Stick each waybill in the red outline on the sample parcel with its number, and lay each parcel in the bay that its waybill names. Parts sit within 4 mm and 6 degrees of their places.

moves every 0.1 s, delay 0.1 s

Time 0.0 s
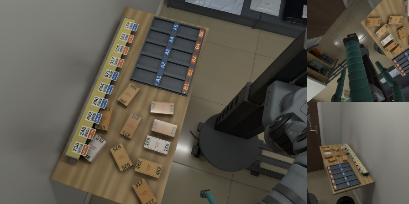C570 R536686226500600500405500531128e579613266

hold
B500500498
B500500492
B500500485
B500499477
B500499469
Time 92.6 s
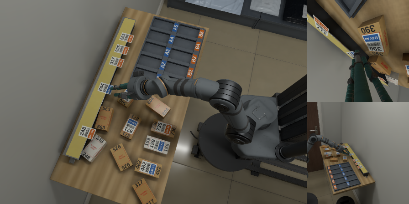C570 R453754357429567522564575480026e555679320

hold
hold
hold
hold
hold
R496506502
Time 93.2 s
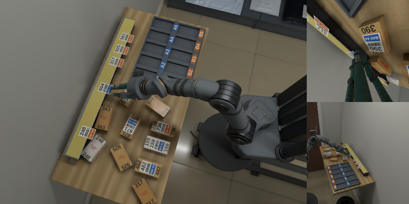C570 R453754357429567523564574480026e555679320

R491510504
R487508505
R487501504
R490495502
R493492502
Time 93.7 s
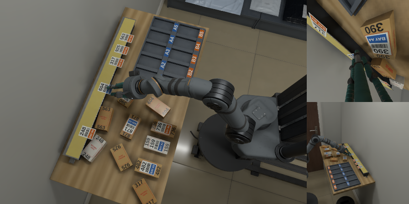C570 R448756359430567523564574479026e550682322

R495493502
R496499501
hold
hold
hold
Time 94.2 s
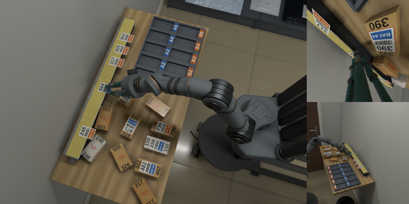C570 R447754359429567523564574479026e550682322

hold
R501500499
hold
R500500499
hold
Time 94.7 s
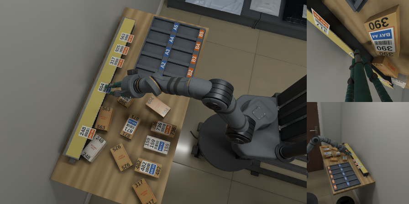C570 R447754359429567523564575480026e550682322

hold
hold
R500500500500500500474
hold
hold
hold
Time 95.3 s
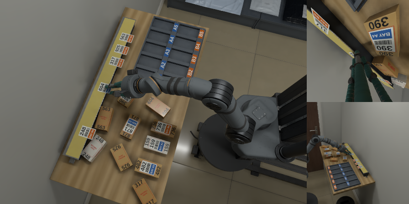C570 R447754359429567523564574480018e550682322

hold
hold
hold
hold
hold
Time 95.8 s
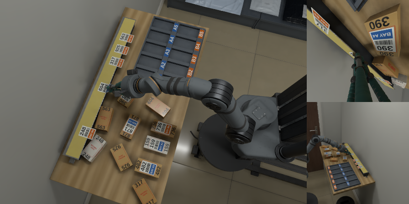C570 R447754359429567523563575480005e550682322

hold
R500493500
R500484500
R503474499
R511469496500501500500
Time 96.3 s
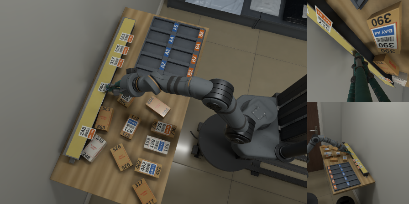C570 R447748359429567523564574480005e552681321

R526476492499505496500
R540487487498508493500
R549496485497510492500
R552502484496510491500
R552505485496510491500
